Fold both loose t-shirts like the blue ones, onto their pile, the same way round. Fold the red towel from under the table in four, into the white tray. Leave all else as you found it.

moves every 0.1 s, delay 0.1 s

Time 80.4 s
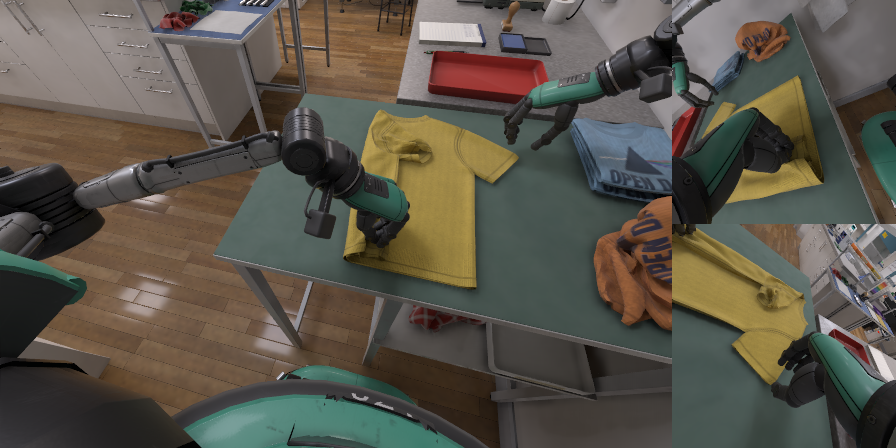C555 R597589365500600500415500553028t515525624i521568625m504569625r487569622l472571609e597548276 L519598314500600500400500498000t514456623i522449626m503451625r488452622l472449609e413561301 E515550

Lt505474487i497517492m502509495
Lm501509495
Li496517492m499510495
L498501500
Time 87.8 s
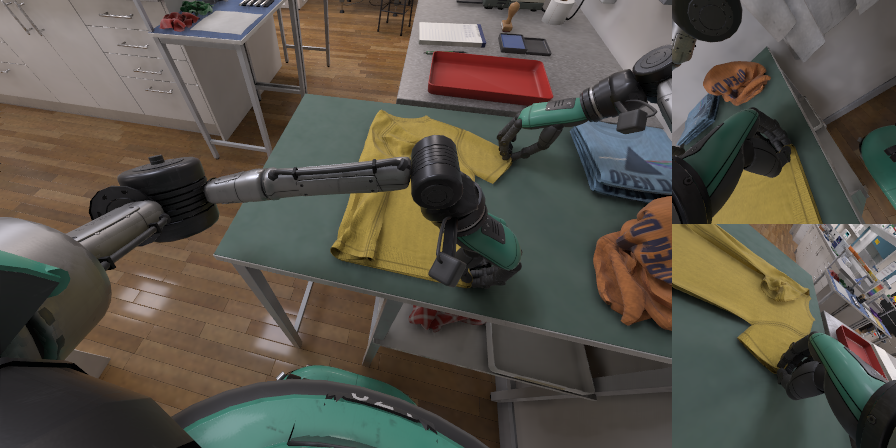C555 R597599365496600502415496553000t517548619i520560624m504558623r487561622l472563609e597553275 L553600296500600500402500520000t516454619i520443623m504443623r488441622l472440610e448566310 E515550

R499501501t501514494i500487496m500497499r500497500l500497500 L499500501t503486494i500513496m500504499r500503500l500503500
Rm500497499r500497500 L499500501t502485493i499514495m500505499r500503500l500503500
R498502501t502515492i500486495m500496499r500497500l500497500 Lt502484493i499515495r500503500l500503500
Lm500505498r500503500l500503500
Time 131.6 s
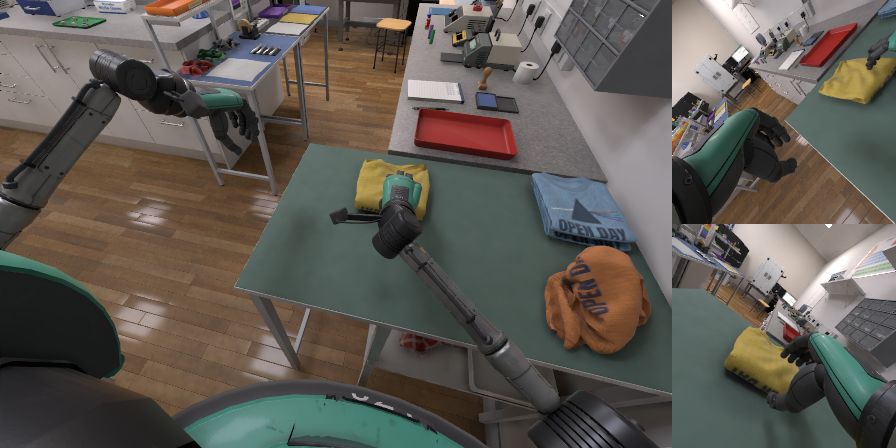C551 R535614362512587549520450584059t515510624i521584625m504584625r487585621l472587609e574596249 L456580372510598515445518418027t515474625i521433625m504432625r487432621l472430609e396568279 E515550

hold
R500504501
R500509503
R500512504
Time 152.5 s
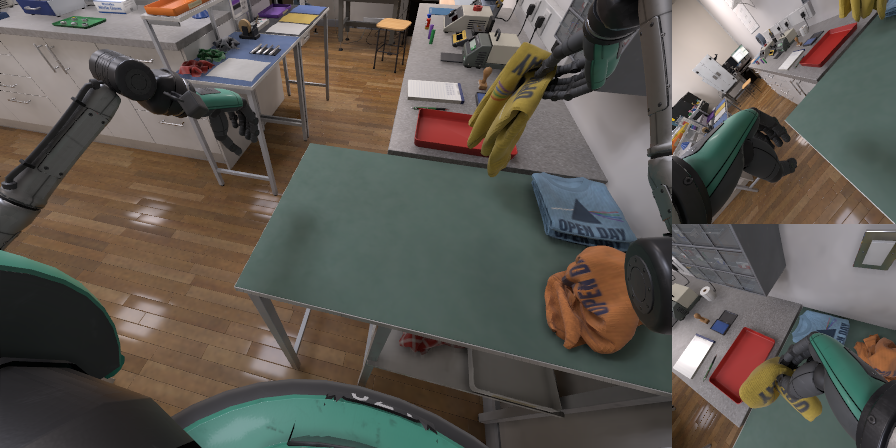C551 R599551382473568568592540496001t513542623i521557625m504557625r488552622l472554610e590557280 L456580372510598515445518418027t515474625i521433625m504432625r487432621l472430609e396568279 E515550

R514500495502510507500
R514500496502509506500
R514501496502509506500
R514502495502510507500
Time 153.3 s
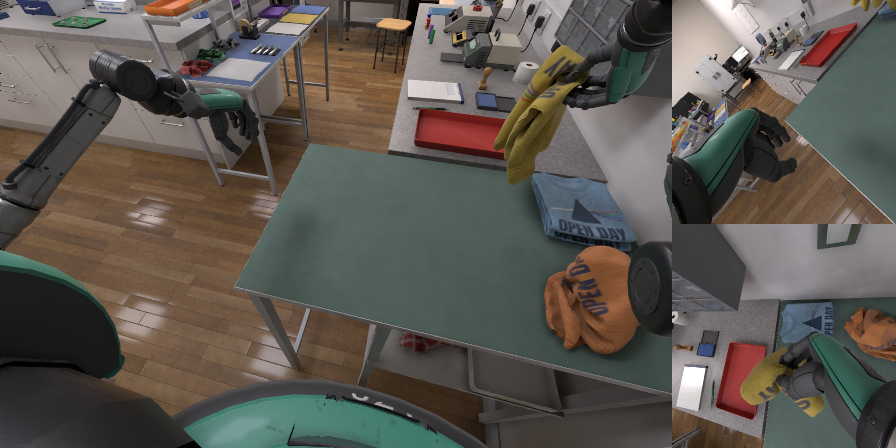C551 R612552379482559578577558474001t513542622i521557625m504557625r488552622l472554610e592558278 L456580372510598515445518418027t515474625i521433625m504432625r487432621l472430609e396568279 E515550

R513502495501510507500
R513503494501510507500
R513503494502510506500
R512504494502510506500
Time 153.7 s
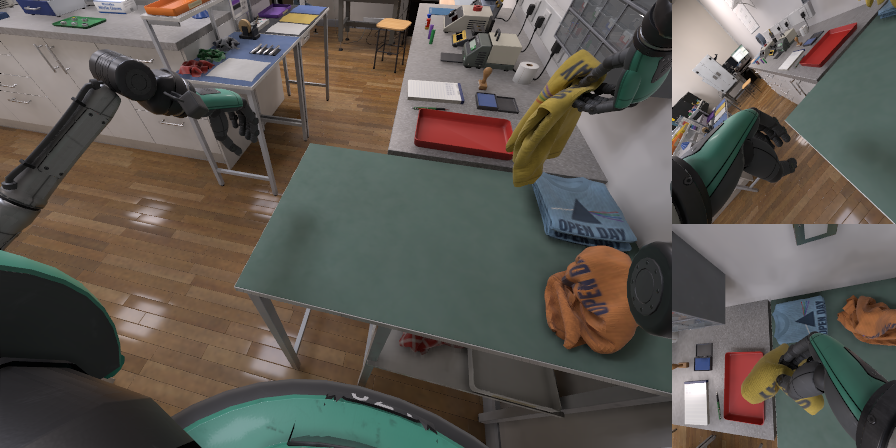C551 R619554376489556582565567463001t513542622i521557625m504557625r488552622l472554610e592559278 L456580372510598515445518418027t515474625i521433625m504432625r487432621l472430609e396568279 E515550

R512504493501510506500
R512505492501510506500
R511505493501510506500
R511505493501510507500t506525488
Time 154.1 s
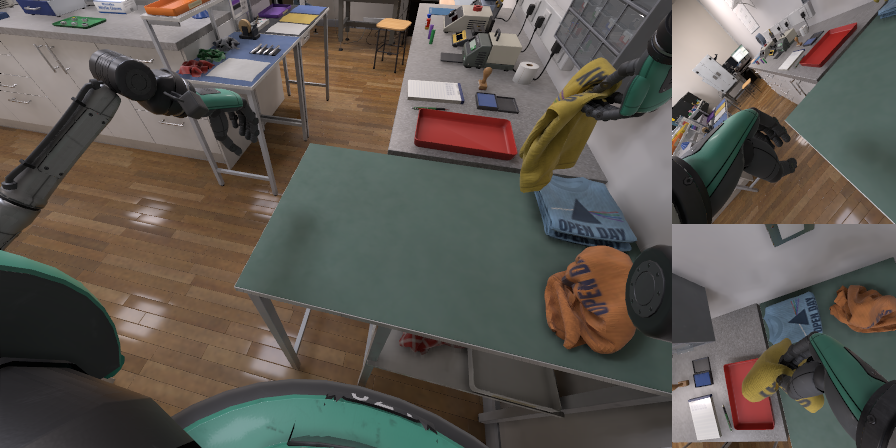C551 R623556373496554584554572457001t513542622i521557625m504557625r488552622l472554610e592560277 L456580372510598515445518418027t515474625i521433625m504432625r487432621l472430609e396568279 E515550

R511505493501510507500
R512505493501510506500
R511505493501509506500
R511505492501510506500
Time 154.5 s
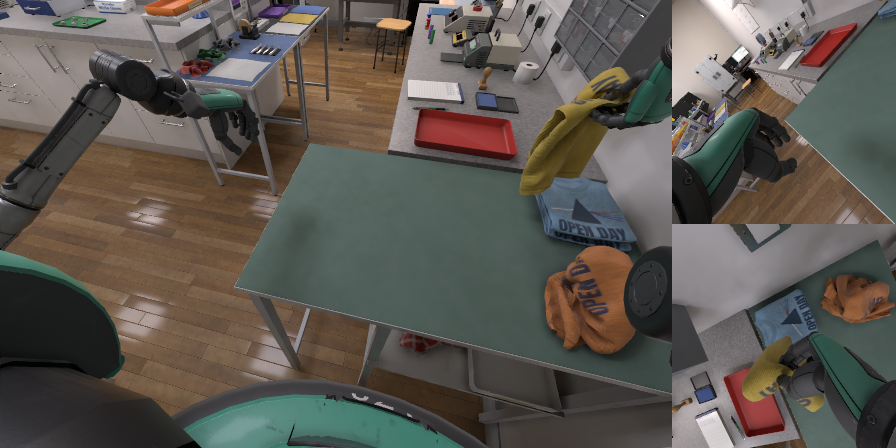C551 R629558371503552585539578451001t512542622i521557625m504558625r488552622l472554610e592561277 L456580372510598515445518418027t515474625i521433625m504432625r487432621l472430609e396568279 E515550

R510506492501510506500
R509507492500510506500
R509507492500510506500
R509507491500510506500
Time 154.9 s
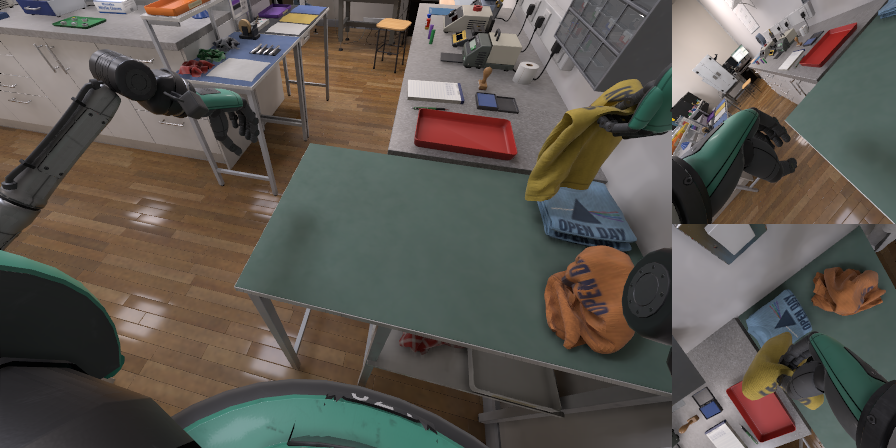C551 R633561367511552585524581447001t512542622i521557625m504558625r488552622l472554610e592561276 L456580372510598515445518418027t515474625i521433625m504432625r487432621l472430609e396568279 E515550

R509507491501510506500
R509507492501510506500e504501497
R509506493500509506500
R506503495500506503500
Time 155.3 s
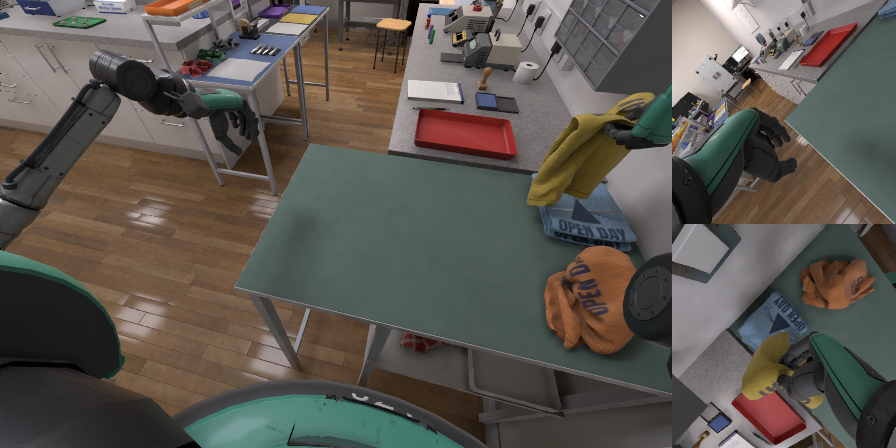C551 R638565364519553583508583445000t512542622i521557625m504558625r488553622l472554610e593562275 L456580372510598515445518418027t515474625i521433625m504432625r487432621l472430609e396568279 E515550

hold
hold
hold
hold
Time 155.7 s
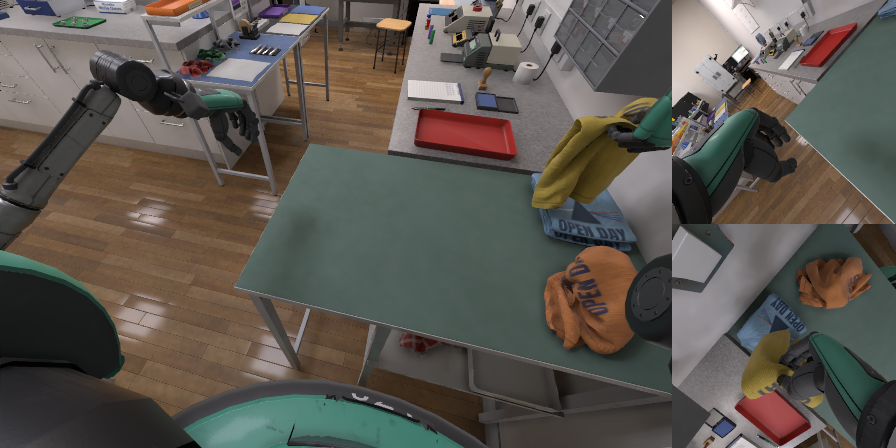C551 R639565363521553582505583445000t512542622i521557625m504558625r488553622l472554610e594562275 L456580372510598515445518418027t515474625i521433625m504432625r487432621l472430609e396568279 E515550

hold
hold
hold
hold
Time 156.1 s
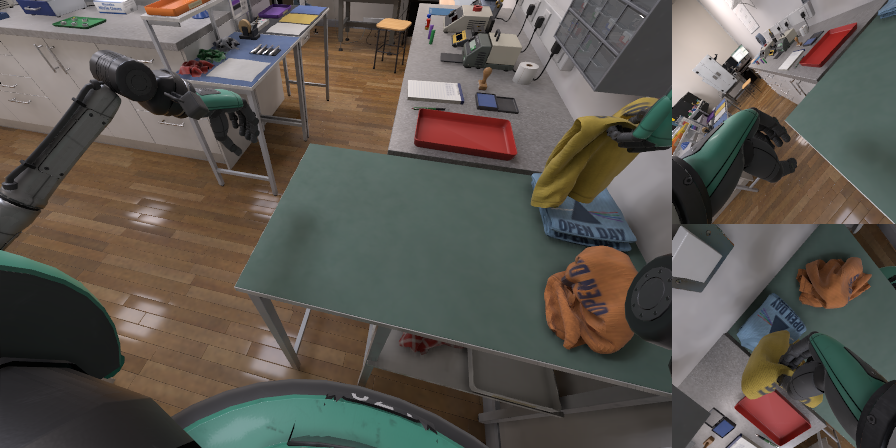C551 R639565363521553582505583445000t512542622i521557625m504558625r488553622l472554610e593562275 L456580372510598515445518418027t515474625i521433625m504432625r487432621l472430609e396568279 E515550

hold
hold
hold
E497500
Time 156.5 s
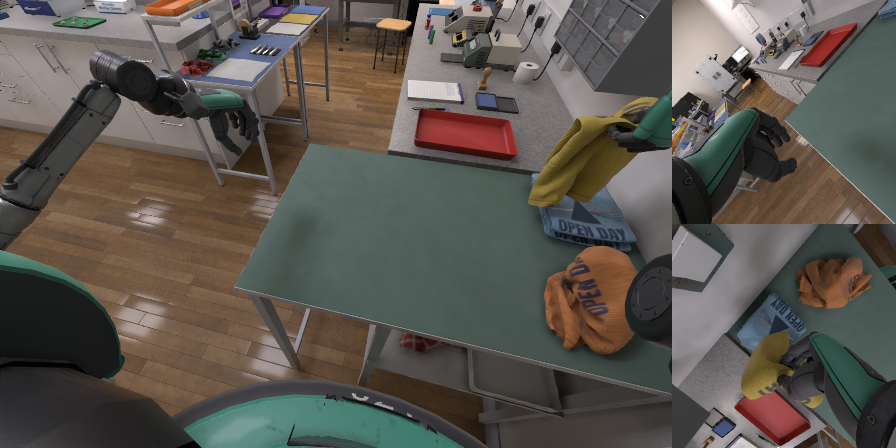C551 R639565363521553582505583445000t512542622i521557625m504558625r488553622l472554610e594562275 L456580372510598515445518418027t515474625i521433625m504432625r487432621l472430609e396568279 E515550

E479496
E449490
E416483
E392478
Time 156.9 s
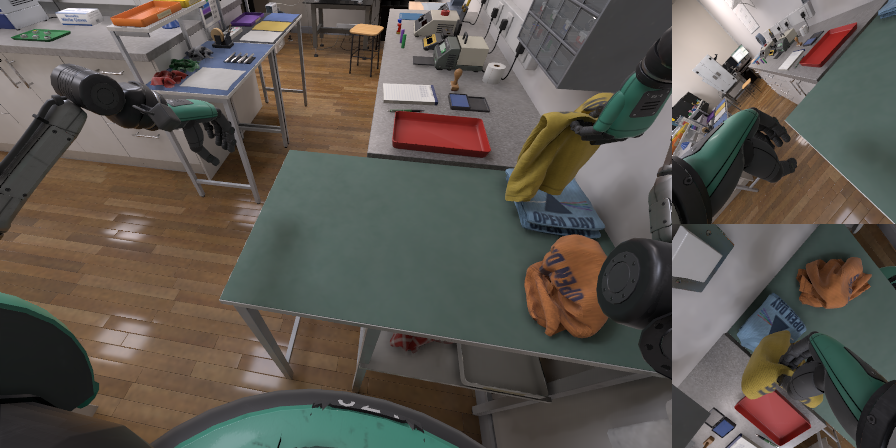C550 R622566378510553584512583446000t512542622i521557625m504558625r488553622l472554610e588563286 L439580365508598516455518412027t515474625i521433625m504432625r487432621l472430609e391568265 E508549

E384477
R500500499500500501500 E395479
E423485
hold
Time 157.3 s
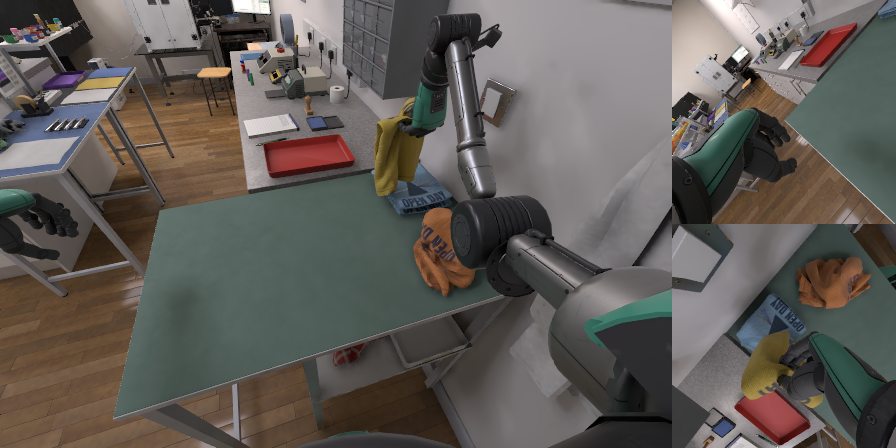C544 R542567414470553579534583457000t512542622i521557625m504558625r488553622l472554610e554565316 L385582319500598518500518402027t515474625i521433625m504432625r487432621l472430609e388570209 E481543

R500499500
hold
hold
hold
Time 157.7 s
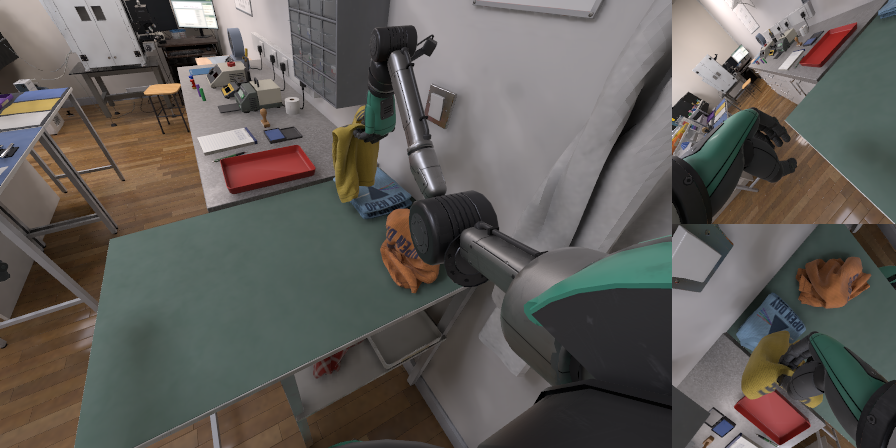C543 R523568417462553576539583461000t512542622i521557625m504558625r488553622l472554610e545565321 L377582306498598518510518402027t515474625i521433625m504432625r487432621l472430609e391570197 E475542

hold
hold
hold
hold
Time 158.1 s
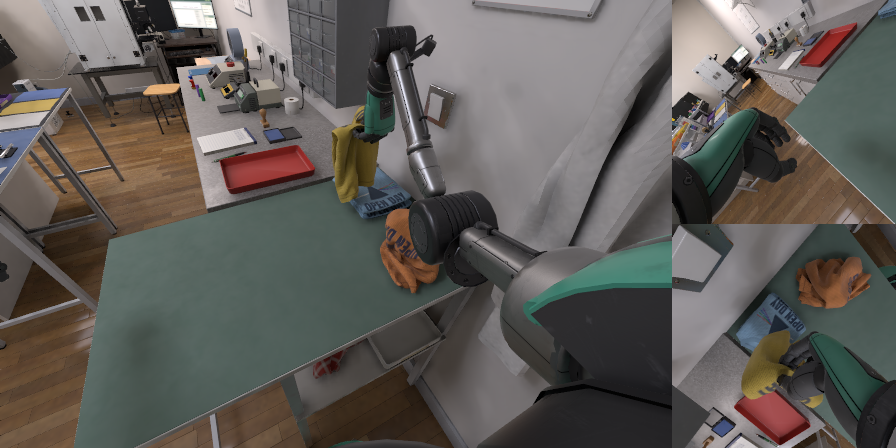C543 R523568417462553576539583461000t512542622i521557625m504558625r488553622l472554610e545565321 L377582306498598518510518402027t515474625i521433625m504432625r487432621l472430609e391570197 E475542

hold
hold
hold
hold
hold
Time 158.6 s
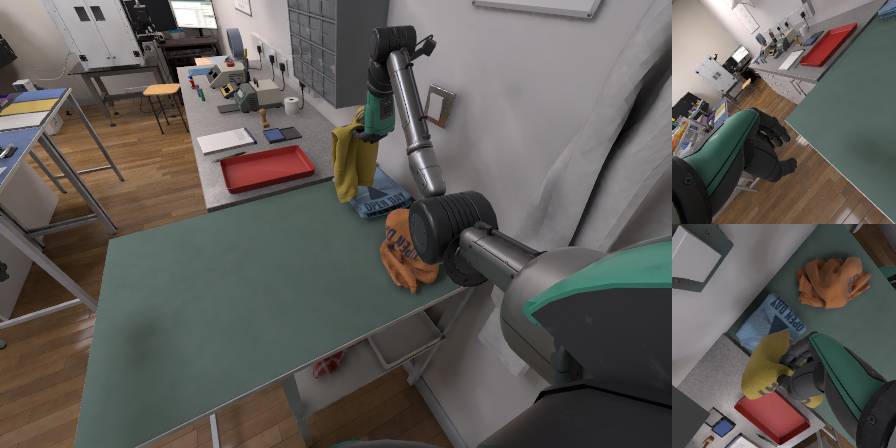C543 R523568417462553576539583461000t512542622i521557625m504558625r488553622l472554610e545565321 L377583306498598518510518402027t515474625i521433625m504432625r487432621l472430609e391570197 E475542

hold
hold
R500499509503501502500
R500498518506502503500
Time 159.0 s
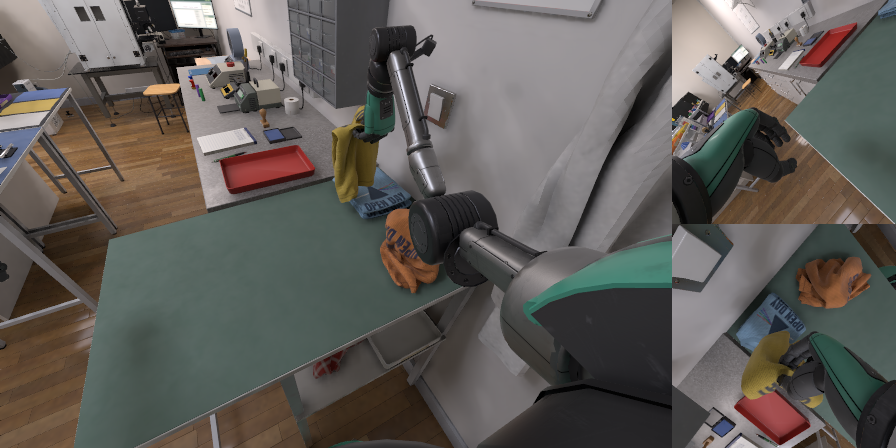C543 R523568418462553576538584461000t512542622i521557625m504558625r488553622l472554610e545565321 L377582306498598518510518402027t515474625i521433625m504432625r487432621l472430609e391570197 E475542

R501497522507502504500
R501497521507502504500
R501497521507502505500
R500497521507502505500
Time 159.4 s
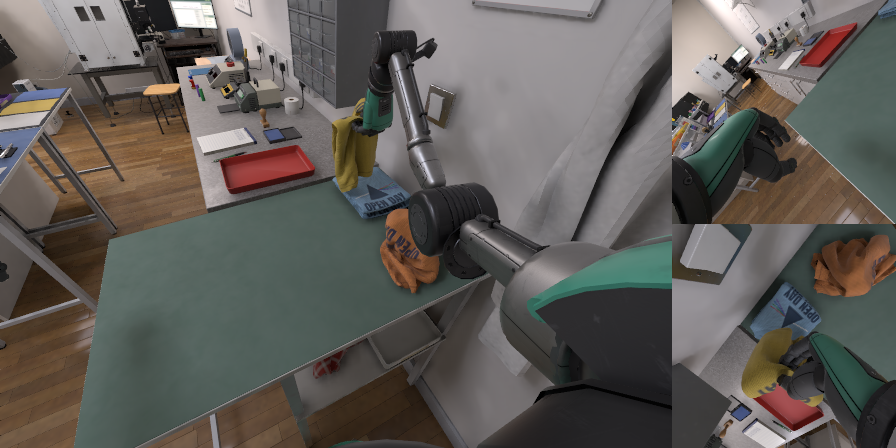C543 R523566427462542582532589469000t512542622i521557625m504558625r488553622l472554610e544562322 L377583306498598518510518402027t515474625i521433625m504432625r487432621l472430609e391570197 E475542

R500497521507503504500
R500497521508503504500
R499500523508502505500
R498503525509502505500
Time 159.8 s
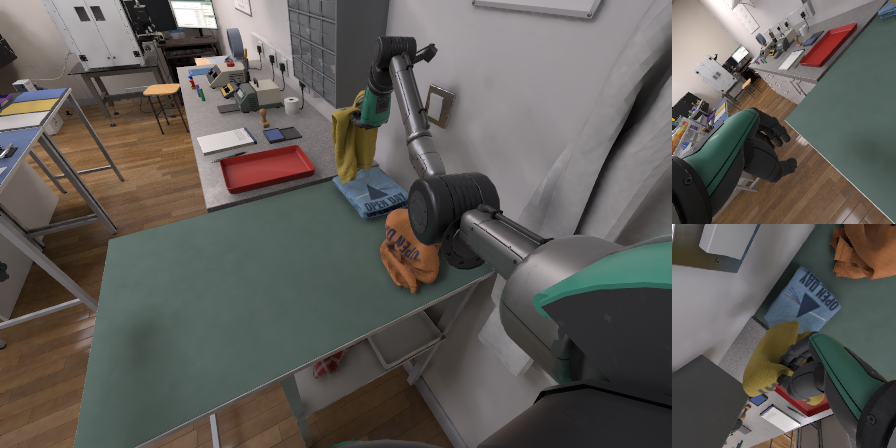C543 R523565437463531588525594478000t512542622i521557625m504557625r488553622l472554610e544558324 L377583306498598518510518402027t515474625i521433625m504432625r487432621l472430609e391570197 E475542

R497504526509503505500
R496504527509503505500
R496503527509503505500
R497503524508502505500
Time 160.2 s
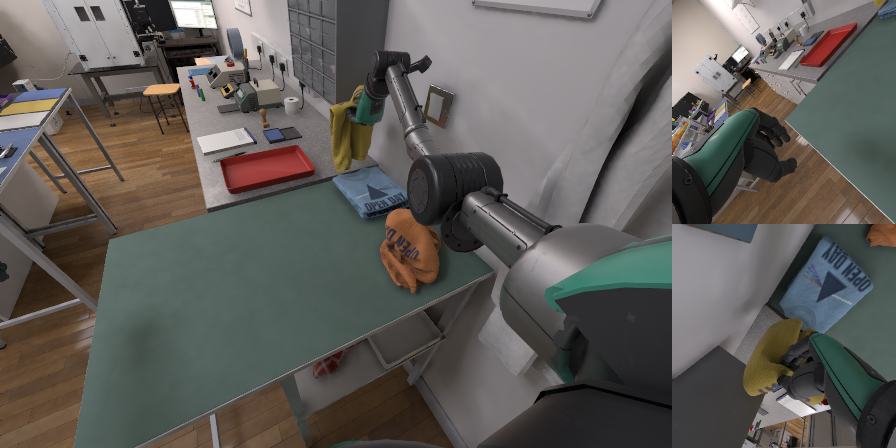C543 R521566449464516592517598489000t512542622i521557625m504557625r488553622l472554610e543552325 L377582306498598518510518402027t515474625i521433625m504432625r487432621l472430609e391570197 E475542

R499502514505501503500
R500500504502501501500i499484494
hold
Rt506526488
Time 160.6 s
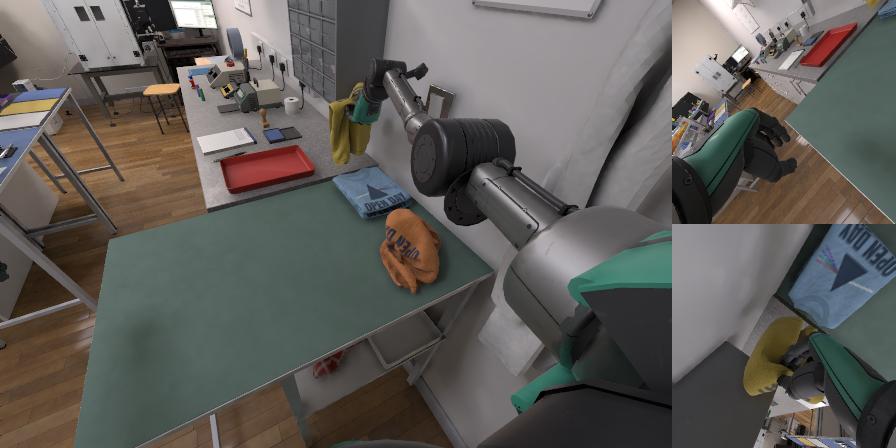C543 R521567454466509594513599495000t512541623i522556625m504557625r488553622l472554610e542541327 L377583306498598518510518402027t515474625i521433625m504432625r487432621l472430609e391570197 E475542

Rr500499499
Ri498484493m501491496l500499500
Rt506527487r500498500
hold
